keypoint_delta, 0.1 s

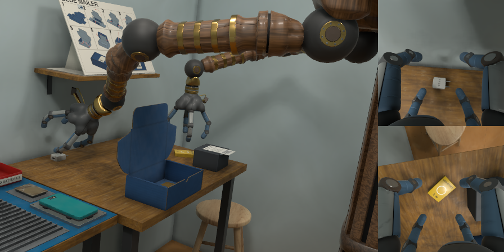R 35 409 1711, 0 100 0, 11 0 -99, 126, tips 0 -73 179, 72 0 179, 0 72 179, -72 0 179. L -439 410 1480, -71 62 34, -9 -55 83, 125, tips 0 73 179, 72 0 179, 0 -72 179, -73 0 179. Base. Camera 1309, 2 21 98, 99 -11 0

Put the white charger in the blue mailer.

R500500500500500505501500496t500500500i500500500m500500500r500500500 L494511502505512487498490523t500488500i488500500m500512500r512500500 B500500500
